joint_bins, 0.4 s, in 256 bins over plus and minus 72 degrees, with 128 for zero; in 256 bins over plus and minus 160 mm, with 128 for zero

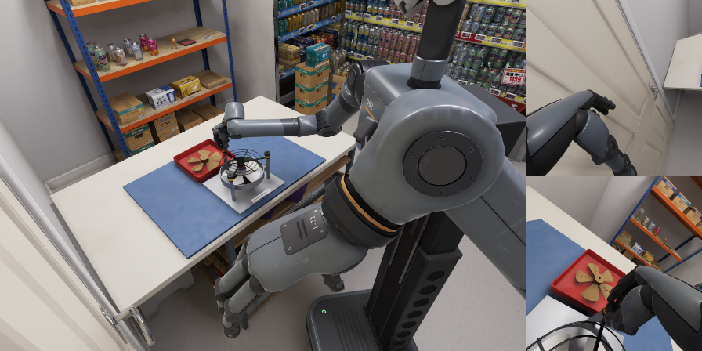R joints 5 34 2 89 2 -76 61, 533 -538 165, 1 1 -100, 51 -86 0, 16, tips 16 28 123, 25 60 125, 6 61 125, -13 41 58. L joints -5 88 50 121 94 -98 28, 429 416 616, 0 0 -100, -100 0 0, 96, tips 17 13 122, 29 -106 123, 6 -107 125, -18 -107 121. Torso joints 863. Base. Camera 459 601 946, -6 -76 -65, -99 12 -5

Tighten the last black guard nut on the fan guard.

156 115 132 94 105 90 188 4 129 128 128 128 128 128 128 128 128 128 129 128 128 128 128 128 128 128 128 255 128 128 128 128 128 128 128 128 128 128 128 128 129 128 128 128
